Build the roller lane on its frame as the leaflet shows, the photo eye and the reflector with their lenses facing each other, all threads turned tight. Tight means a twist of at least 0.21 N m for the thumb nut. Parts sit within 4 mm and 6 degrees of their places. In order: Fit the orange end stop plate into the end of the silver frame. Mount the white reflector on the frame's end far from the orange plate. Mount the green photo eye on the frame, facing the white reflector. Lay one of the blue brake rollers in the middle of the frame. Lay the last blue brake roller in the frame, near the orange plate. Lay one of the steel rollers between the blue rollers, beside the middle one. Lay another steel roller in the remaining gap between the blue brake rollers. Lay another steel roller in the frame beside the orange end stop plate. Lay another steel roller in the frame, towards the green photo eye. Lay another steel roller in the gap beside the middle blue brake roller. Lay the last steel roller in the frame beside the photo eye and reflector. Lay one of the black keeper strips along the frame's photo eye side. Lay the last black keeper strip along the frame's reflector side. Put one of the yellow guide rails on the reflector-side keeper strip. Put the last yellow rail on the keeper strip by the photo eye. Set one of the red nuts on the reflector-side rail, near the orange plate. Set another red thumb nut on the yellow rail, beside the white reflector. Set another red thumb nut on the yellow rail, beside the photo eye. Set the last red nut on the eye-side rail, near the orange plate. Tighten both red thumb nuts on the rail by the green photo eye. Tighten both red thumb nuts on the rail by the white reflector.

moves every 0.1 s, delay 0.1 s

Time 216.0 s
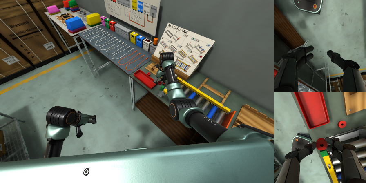C557 R544655374500600500589500546020t500483644i512520646m488520646e552608295 L427651294498598520403503477036t500527645i512474646m488474647e416625210

R535493483500517500500
R539500480500519500500
R540499480500520500500
R538499481499519500500
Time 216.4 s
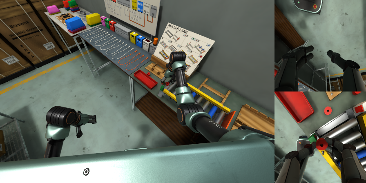C557 R558652367500600501598500521020t500483644i512520646m488520646e561613291 L427651294498598520403503477036t500527645i512474646m488474647e416625210

R538500482499519500500
R537500482500519500500
R538499481500519500500
R538499481499519500500
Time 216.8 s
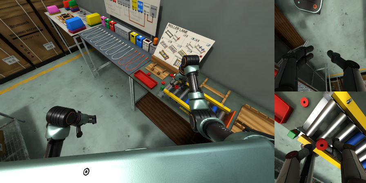C557 R575652360500600500600500493020t500483644i512520646m488520646e575616284 L427651294498598520403503477036t500527645i512474646m488474647e416625210

R538499481499518500500
R538499481500519500500
R538499481500519500500
R538499481500519500500
